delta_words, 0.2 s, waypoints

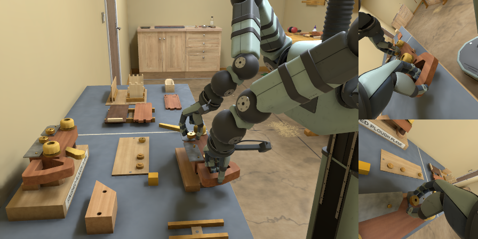R 39 391 859, -1 100 0, -74 -1 67, 35, tips 12 16 104, 20 63 106, 5 63 105, -9 34 55. L 100 421 671, 0 100 -1, 15 -1 -99, 18, tips 13 -24 104, 20 -57 105, 6 -53 105, -8 -36 47. Base. Camera 1357, 0 37 93, 100 0 0

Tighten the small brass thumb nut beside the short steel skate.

R up 2 away 3 ccw 7t500500500i500500500m500500500r500500500 L right 0 tipaway 0 close 15t499477492i499510497m499510495r500500500 B500500500
